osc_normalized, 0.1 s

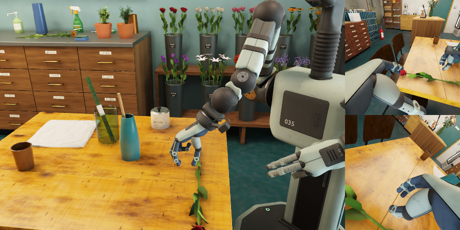R 501 -127 780, 14 12 -98, 70 -72 1, 28, tips 12 19 105, 20 60 105, 5 60 105, -8 34 55. L 451 141 883, -15 -73 -66, -98 18 3, 81, tips 13 11 103, 20 -88 105, 6 -89 105, -8 -34 55. Camera 986 408 1232, -58 -71 -39, -77 64 -2

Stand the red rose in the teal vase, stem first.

[-0.052, 0.036, -0.062, -0.030, 0.037, 0.004, 0.30, 0.000, 0.000, 0.000, 0.000, 0.000, 0.000, 0.000, 0.000, 0.000, 0.000, 0.000, 0.000, 0.000, 0.007, 0.000, 0.005, 0.000, 0.000, -1.00, 0.000, 0.000, 0.000, 0.000, 0.000, 0.000, 0.000, 0.000, 0.000, 0.000, 0.000, 0.000]
